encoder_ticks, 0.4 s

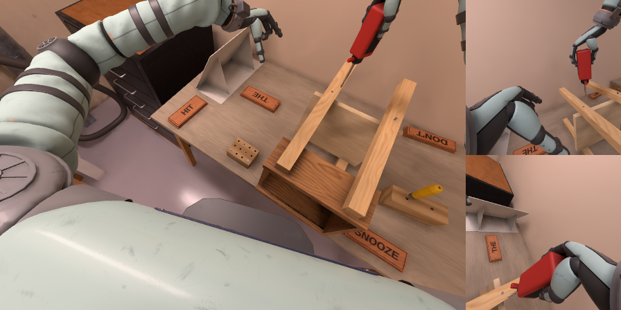R joints 68 37 -26 82 85 -112 64, 603 -173 1230, -1 3 -100, 99 16 0, 31, tips -7 19 101, 19 60 105, 5 67 105. L joints 65 50 -50 96 90 -53 63, 548 48 1188, -6 -61 -79, -95 29 -15, 60, tips 13 10 103, 13 -88 104, 5 -36 62. Torso joints 377. Base. Head 15 62. Camera 67 17 1488, 43 13 -89, 27 -96 -1
2825,2473,1758,2977,3011,771,2779,31,-7,19,101,19,60,105,5,67,105,2783,2615,1485,3143,3069,1449,2762,60,13,10,103,13,-88,104,5,-36,62,377,0,0,2048,2224,2754

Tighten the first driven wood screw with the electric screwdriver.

2826,2473,1758,2978,3012,770,2780,17,12,59,85,17,35,95,4,49,100,2782,2616,1485,3143,3068,1449,2762,60,13,10,103,13,-89,104,5,-37,62,377,0,0,2048,2224,2753
